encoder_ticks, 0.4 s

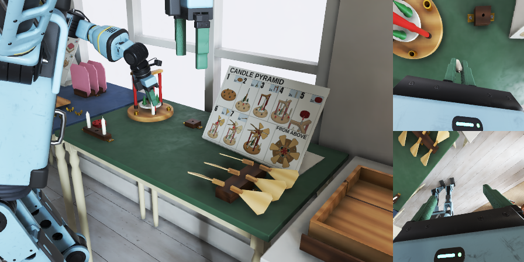R joints -1 126 36 118 -53 87 -137, 352 -320 456, 0 0 -100, 0 -100 0, 110. L joints 83 70 -92 117 56 -67 68, 432 367 120, 29 7 -95, 23 -97 0, 13. Torso joints 486. Base. Camera 117 -992 613, 32 86 -41, 94 -34 0
2035,3477,2458,3386,1448,3040,489,110,2991,2846,1004,3377,2684,1291,2826,13,486,0,0,2048

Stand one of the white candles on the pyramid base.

2038,3476,2459,3387,1449,3041,490,110,3031,2743,1035,3191,2742,1151,3176,0,486,0,0,2048
